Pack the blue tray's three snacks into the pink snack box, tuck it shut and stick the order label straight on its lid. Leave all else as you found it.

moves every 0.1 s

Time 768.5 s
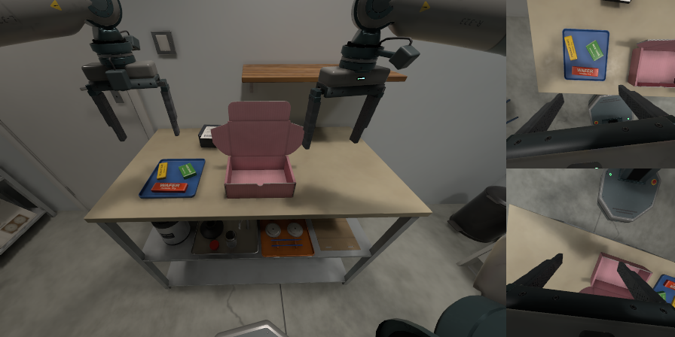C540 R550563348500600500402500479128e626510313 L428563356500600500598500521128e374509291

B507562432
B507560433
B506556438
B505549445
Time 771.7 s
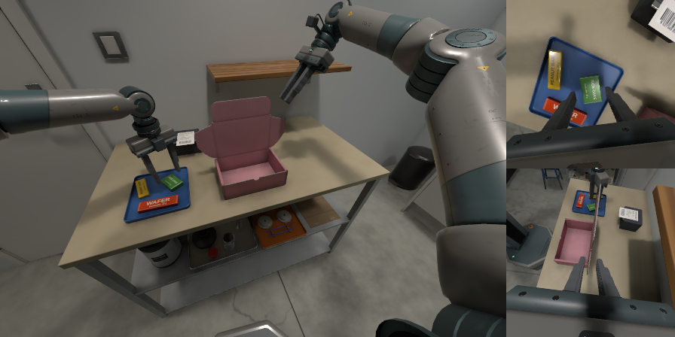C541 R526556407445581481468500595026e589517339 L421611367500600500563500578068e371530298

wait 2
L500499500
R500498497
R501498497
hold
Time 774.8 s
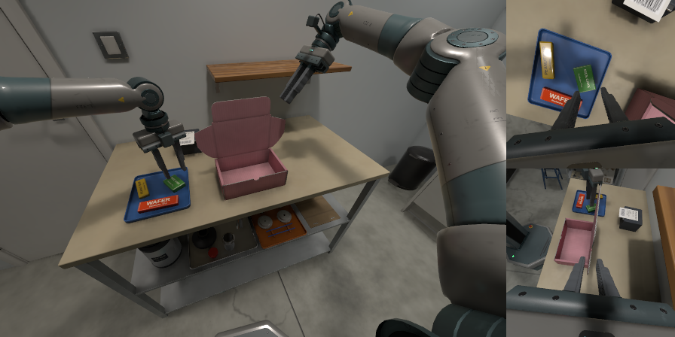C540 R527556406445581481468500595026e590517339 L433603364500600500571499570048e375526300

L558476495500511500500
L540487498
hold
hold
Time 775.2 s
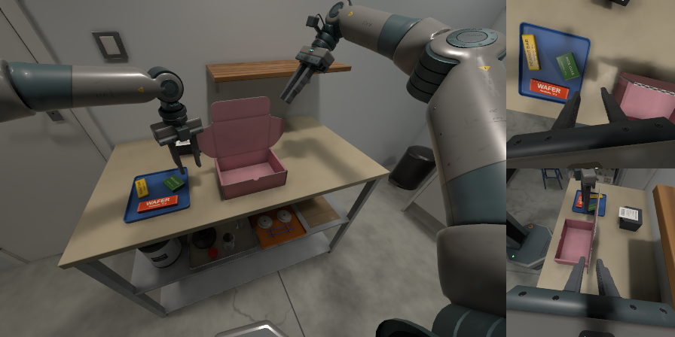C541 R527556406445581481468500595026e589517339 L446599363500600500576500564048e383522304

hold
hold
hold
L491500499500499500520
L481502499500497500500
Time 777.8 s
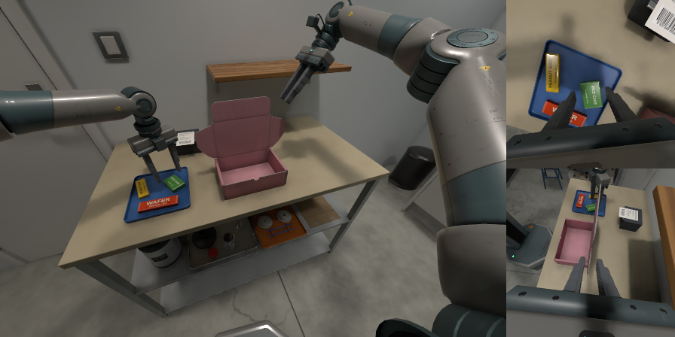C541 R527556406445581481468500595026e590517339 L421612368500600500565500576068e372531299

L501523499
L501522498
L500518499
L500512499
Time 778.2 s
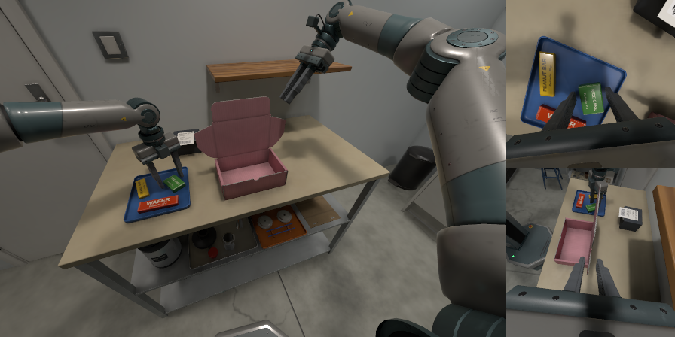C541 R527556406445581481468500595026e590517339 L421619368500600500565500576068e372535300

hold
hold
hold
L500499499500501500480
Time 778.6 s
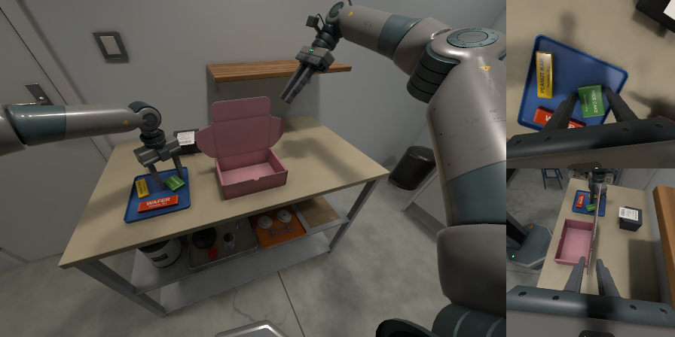C541 R527556406445581481468500595026e590517339 L421621368500600500565500576068e372536300

hold
hold
hold
L500497499
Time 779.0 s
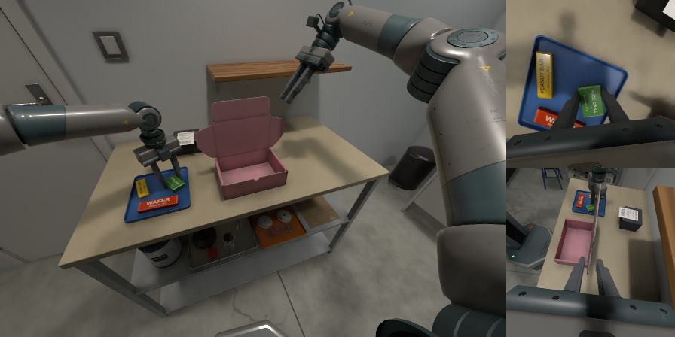C541 R527556406445581481468500595026e590517339 L421621368500600500566500576050e372536301

L500489499
L502477498501501500500
L509463495501505500500
L520453491500510500500e509476500
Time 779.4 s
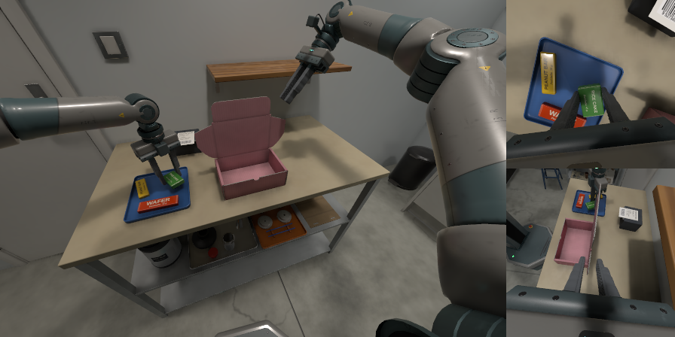C541 R527556406445581481468500595026e590517339 L423614368500600500568500574050e372533300

L535452490500513500500e518473506
L549455490500515500500
L559464492500516500500
L565472495500516500500
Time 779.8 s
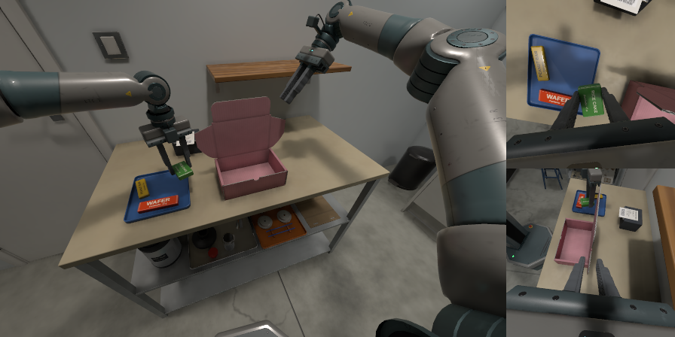C541 R527556406445581481468500595026e590517339 L438600365500600500579499561050e378525302

L569479499500516500500
L571485503500516500500e553492528
L572490507500516500500
L572494510500516500500
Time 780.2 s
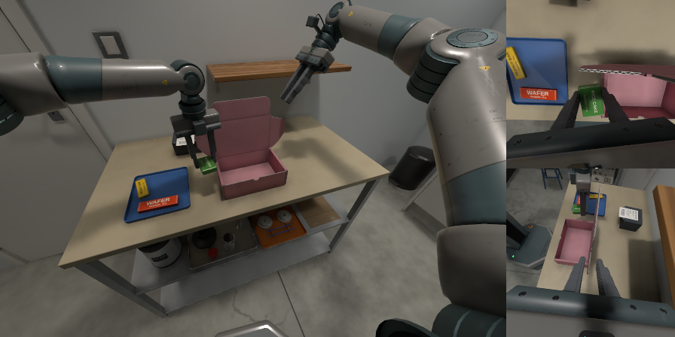C541 R527556406445581481468500595026e590517339 L461595367500600500589500546050e394521310

L572497512500515500500
L571500514500514499500
L570503517500510499500
L569504519e571511519
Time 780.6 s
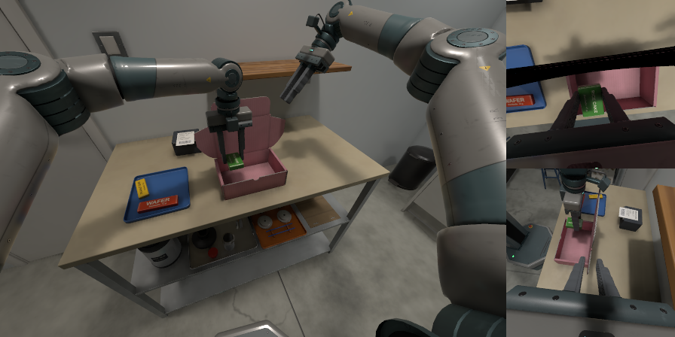C541 R527556406445581481468500595026e589517339 L484596372500600499594500533050e414523319

L568506521
L565507522
L554507520
L541506516
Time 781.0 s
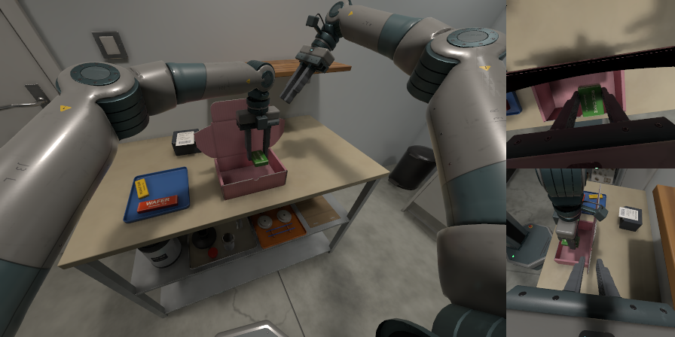C541 R526556406445581481468500595026e589517339 L504598379500600499595500532050e438527323

L524504510
hold
hold
hold
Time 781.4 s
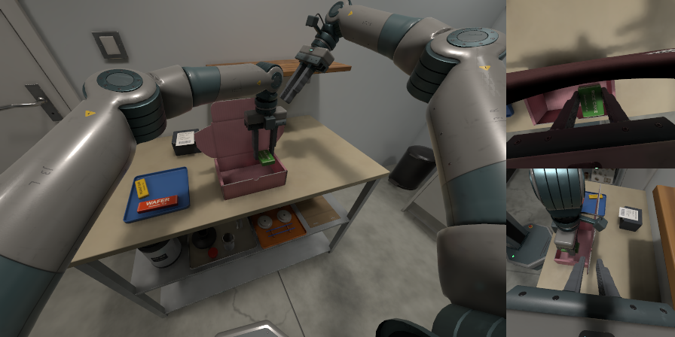C541 R526556406445581481468500595026e589517339 L509599381500600500595500532050e445530323

L500499499501500500500
hold
L500503499
L500512499
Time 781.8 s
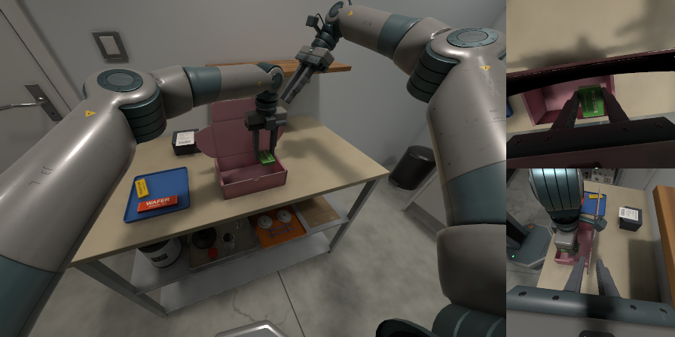C541 R526556406445581481468500595026e589517339 L509600381500600500595500532050e445530323

L499525499
L499538499
L499545499
L500543499
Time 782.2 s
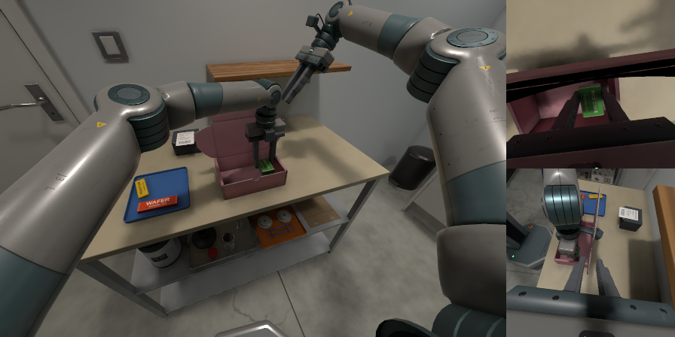C541 R526556406445581481468500595026e589517339 L509612381500600500595500532050e445535325

L500536498
L499526498
L499517498
hold
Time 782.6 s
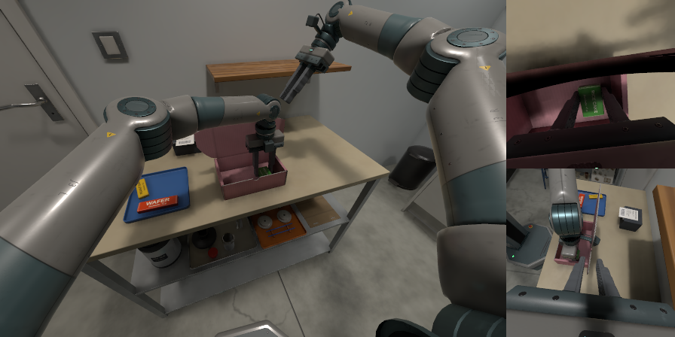C541 R526556406445581481468500595026e589517339 L509620381500600500595500532050e445541326

L499503499500500500511
hold
hold
hold
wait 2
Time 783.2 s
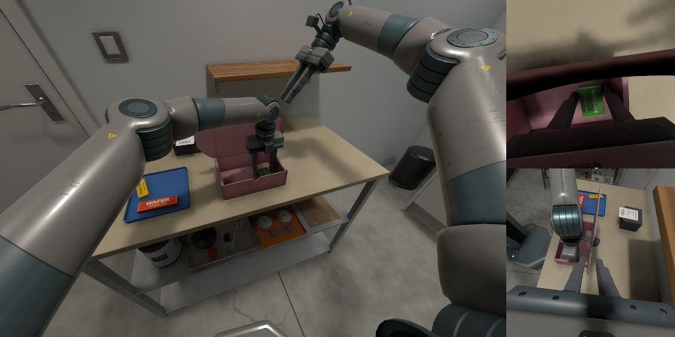C541 R526556406445581481468500595026e589517339 L509621381500600500595500532061e445542326

L499487498
L499475498
L499458498
L497448497500498500487
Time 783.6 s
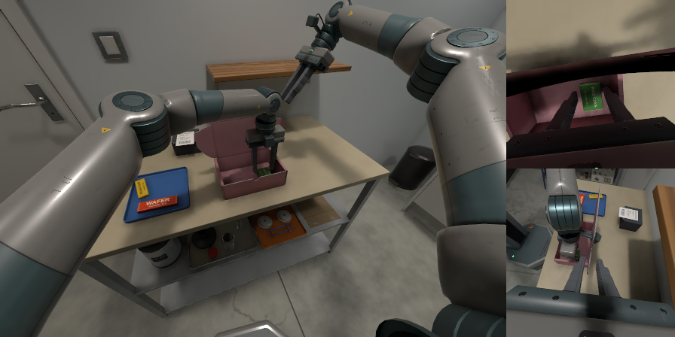C541 R526556406445581481468500595026e589517339 L509613381500600500595500532061e444539325

L485447492500490500500e489467494
L471453485500482500500
L453464478500475500500
L441474472500471499500
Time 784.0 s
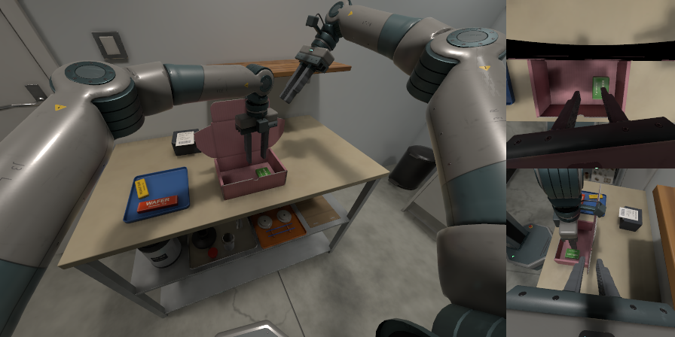C541 R526556406444581481468500595026e589517339 L499599377500600501587500550048e436527323

L433485469499469499500
L429493467499468500500e428481480
L428499467499467500500e430484477
L428504467499467500500e432487474
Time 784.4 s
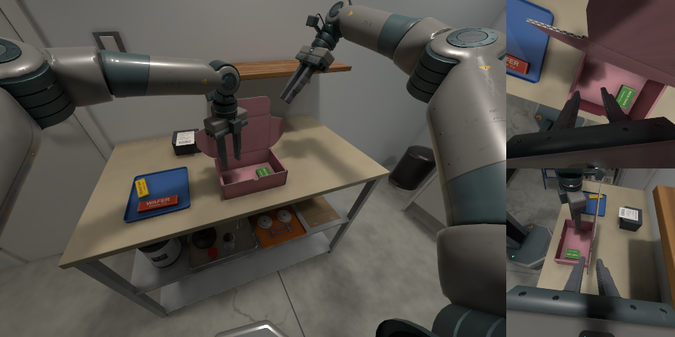C541 R526556406445581481468500595026e589517339 L477596367500600501563499577048e412519316

L428507467499467500500
L429510467499468500500
L429512468499468500500
L430514469499468500500e442501465
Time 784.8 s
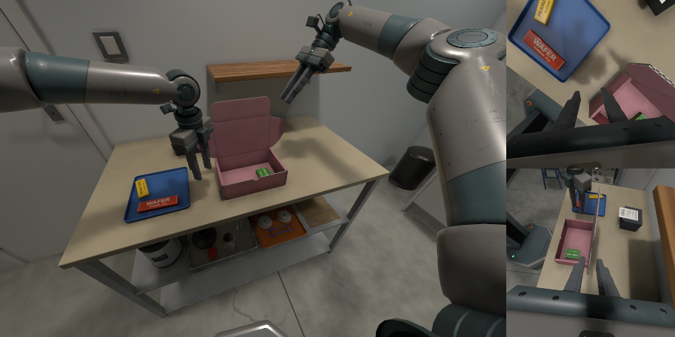C541 R527556406445581481468500595026e590517339 L454600357500600501531499595048e390517306

L429517469499467500500e444503463
L430518469499467500500e446505461
L431519469499468500500e449507460
L434520470499469500500
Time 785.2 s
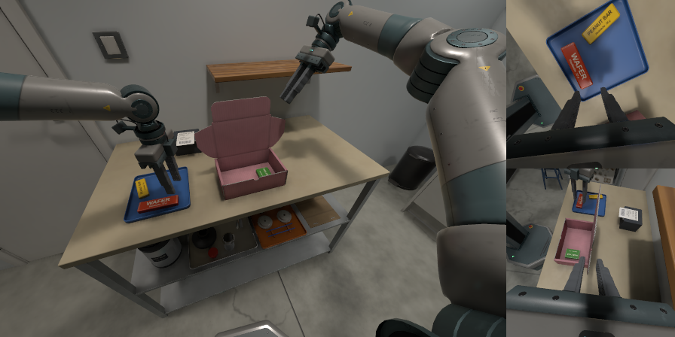C541 R527556407445581481468500595026e590517339 L432606348501600500495500600048e372517293

L444517475500474500500
L457514481500480500500
L474509488500488501500
L487504493
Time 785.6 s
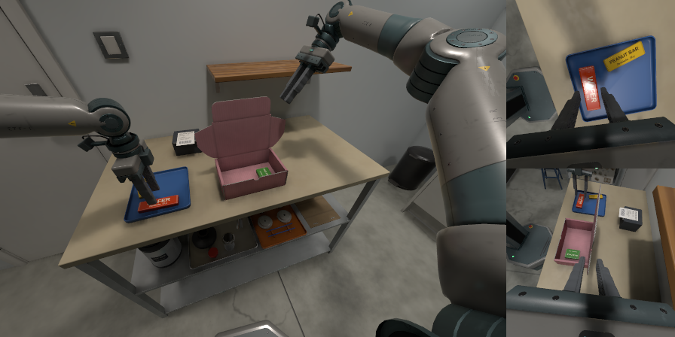C540 R527555407445581481468500595026e590517339 L419610342501600500474500596048e361520283

hold
hold
hold
hold
L500506500
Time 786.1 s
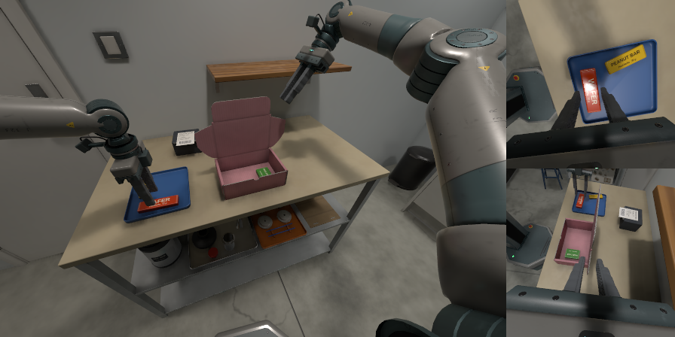C541 R527556407445581481468500595026e590517339 L418611342500600500473500596048e360521282

L500513500
L500520500
L500523500
L501521499
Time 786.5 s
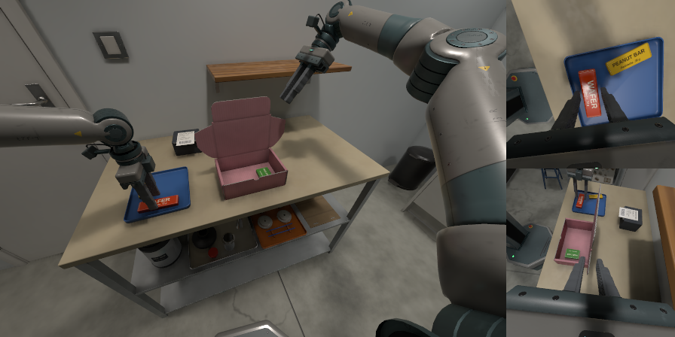C541 R527556407445581481468500595026e590517339 L418617342500600500473500596048e360523284

L500518499e502507506
L500511499e503503505
L500505499500499500488e501503503
Le501504503
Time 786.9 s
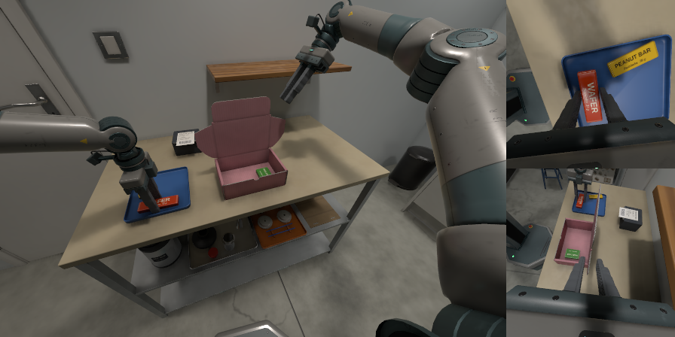C541 R527556407445581481468500595026e590517339 L418621342500600500473500596039e360525285

hold
hold
L500498499
L500490499500502500500
L503479500500505500500
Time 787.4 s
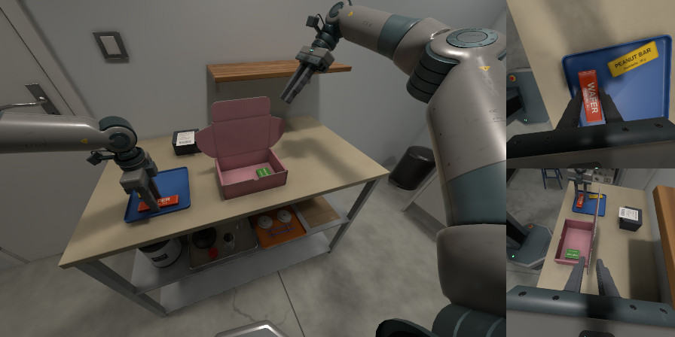C541 R527556407445581481468500595026e590517339 L418620342500600500473500596038e360525285

L514468504500513500500
L528461508500523500500e518482512
L543460513500532500500e529482523
L554463517500538500500e538483531
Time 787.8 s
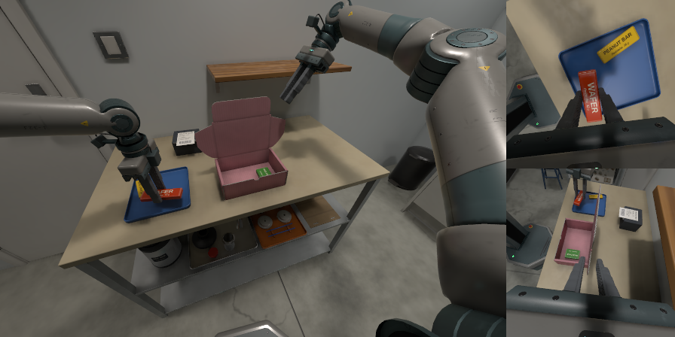C540 R527556407445581481468500595026e590517339 L423611344500600500488500599038e365520288

L561468521500541500500e545488537
L565472524500542500500e549492539
L567477526500542500500e553498540
L567482528500542499500e556502540
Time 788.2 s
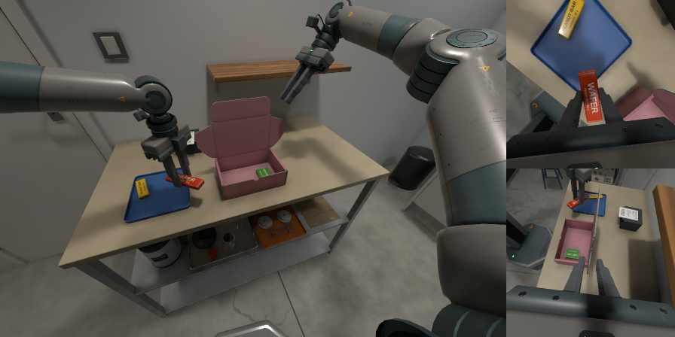C541 R527556407445581481468500595026e590517339 L442601351500600500533500594038e380516299

L567486529500542499500
L567490531501542499500
L567494532501543500500
L566497533501541500500
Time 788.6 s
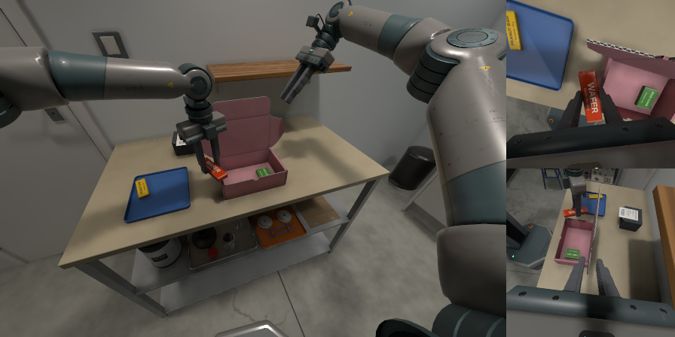C541 R527556407445581481468500595026e590517339 L466596362500600499577501564038e399519312

L565501535501535500500
L561505535501527499500e568519525
L552507531501517499500
L540507525
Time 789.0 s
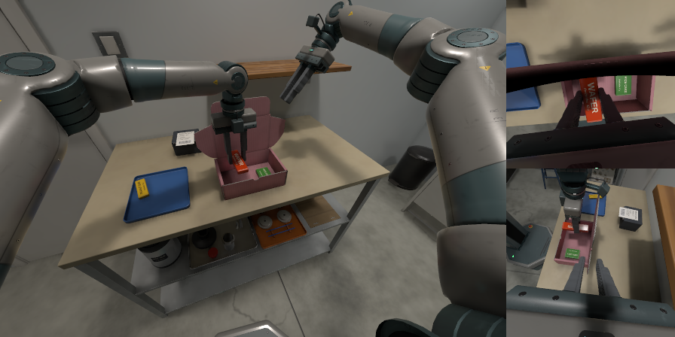C541 R527556406445581481468500595026e589517339 L487598374500600499594500535038e420524320

L524505515
hold
hold
hold
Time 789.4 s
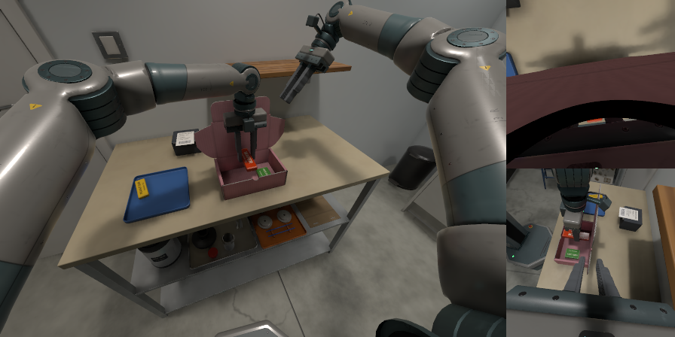C541 R526556406445581481468500595026e589517339 L493599378500600500595500532038e428526322

hold
hold
L499508499
L498518499
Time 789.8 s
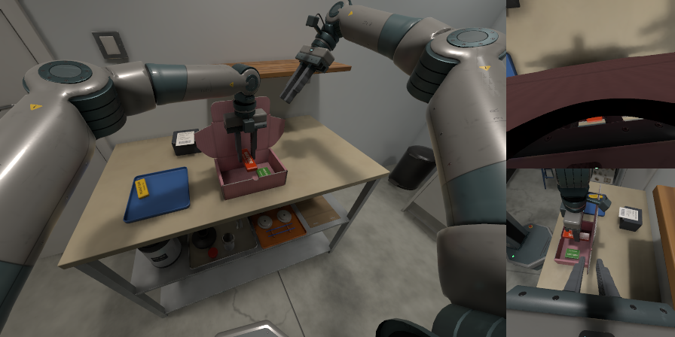C541 R526556406445581481468500595026e589517339 L493599378500600500595500532038e428527322

L498533499
L498543499
L499545499
L499541498
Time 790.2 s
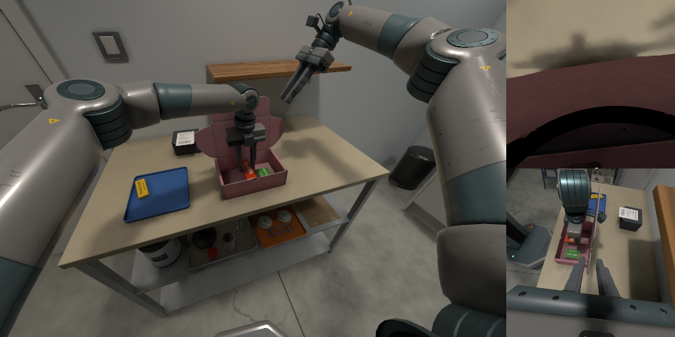C541 R526556406445581481468500595026e589517339 L493614378500600500595500533038e427533324

L500531498
L499522498
L499512499
L499505499500500500511
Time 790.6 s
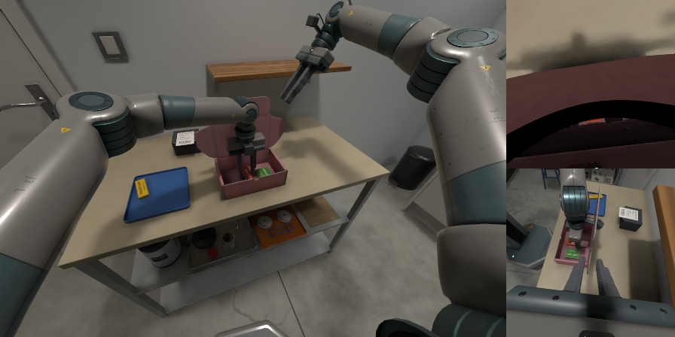C541 R526556406445581481468500595026e589517339 L493621378500600500595500532042e427539325

hold
hold
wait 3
L500488499
L500475499
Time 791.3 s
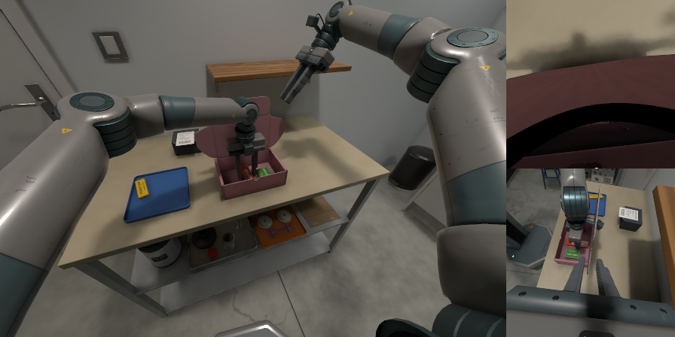C541 R526556406445581481468500595026e589517339 L493621378500600500595500533049e427539325

L499459499e503477496
L497449497500500500491
L487450491
L474457484500499500500
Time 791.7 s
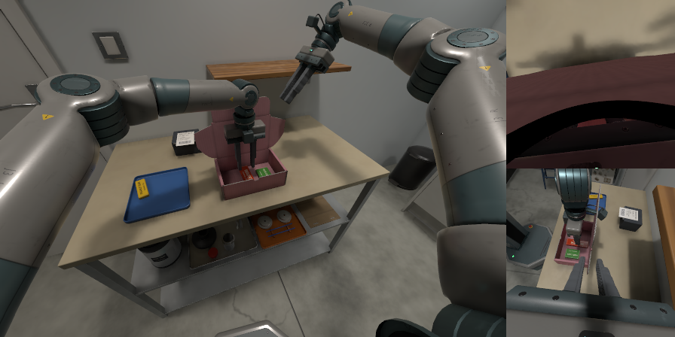C541 R526556406445581481468500595026e589517339 L492607377500600500595500532040e426530323

L456469479500498500500
L442478476500496500500
L433487475500495500500
L429494476500494500500e436492475
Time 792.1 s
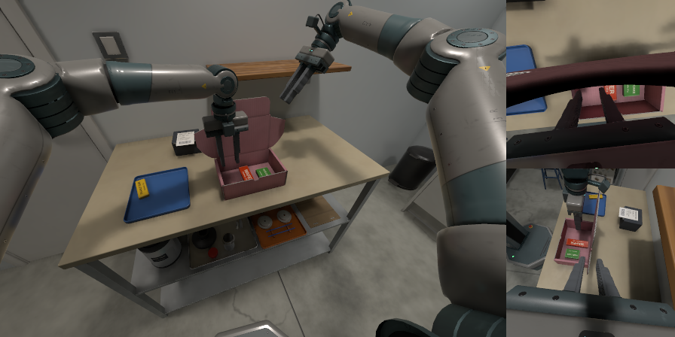C541 R526556406445581481468500595026e589517339 L478599371500600501594500535040e408524317

L427500478499494500500
L426503480499493500500
L426506482499494500500
L426509483499494500500
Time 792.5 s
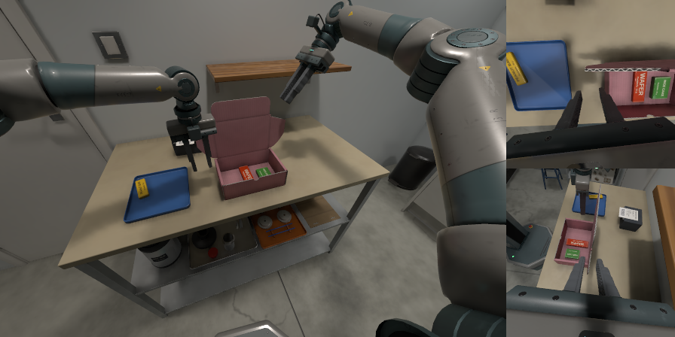C541 R527556406444581481468500595026e590517339 L452599364500600501591499542040e388523308

L426511484499494500500e449510469
L426513485500494501500e452510467
L426514486500493501500e455511466
L427515487500494501500e458515467
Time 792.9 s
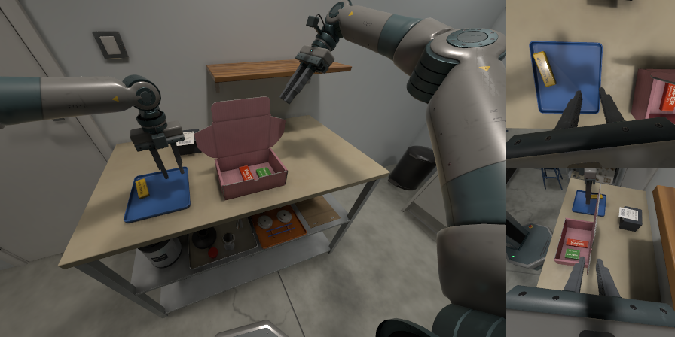C541 R527556406445581481468500595026e590517339 L431602360500600500588499548040e371526296

L428516489500494500500e462516468
L430517490500494500500e466515469
L441515492500495500500e474513475
L454512494500496500500e481511481
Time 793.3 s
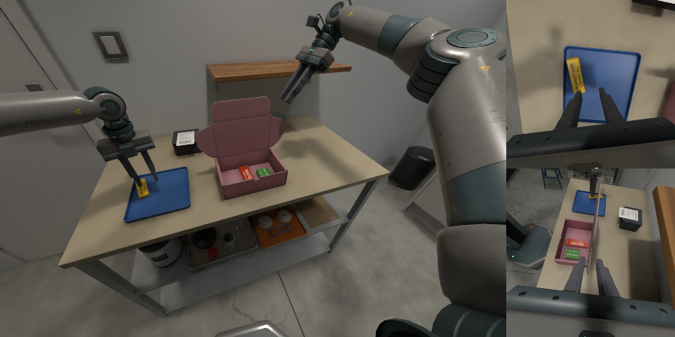C541 R527556407445581481468500595026e590517339 L406609357501600500584499554040e359531285

L472507496e490509491
L486503497
L495500498500499501500
hold
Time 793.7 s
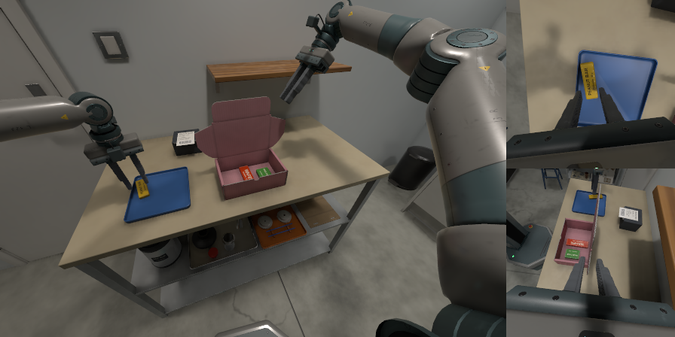C541 R527556407445581481468500595026e590517339 L399611356501600500583499556040e356533282

L500499499
hold
hold
hold
L501499500
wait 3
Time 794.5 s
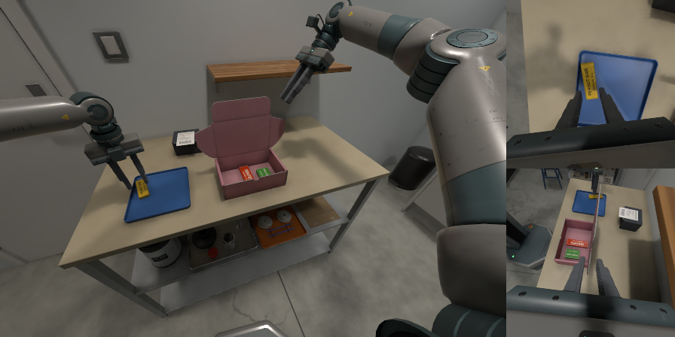C541 R527556407445581481468500595026e590517339 L399611356500600500583500556040e356532283

L501506499
L501513499
L502520498
L501523499
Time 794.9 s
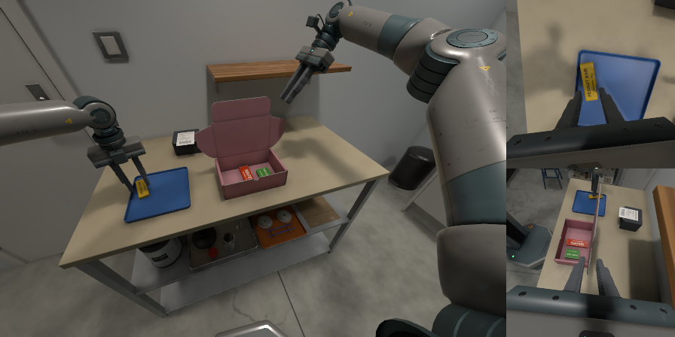C541 R527556407445581481468500595026e590517339 L399613356500600500583500556040e356534283

L501521499
L501518499
hold
L500505499
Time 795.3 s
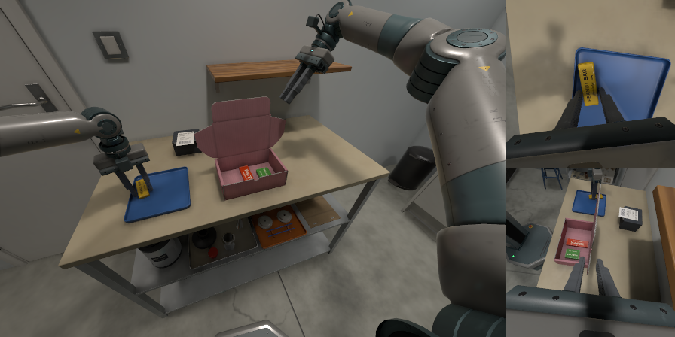C541 R527556407445581481468500595026e590517339 L400621356500600500583500556040e356537284

hold
hold
L500499499500500500490
hold
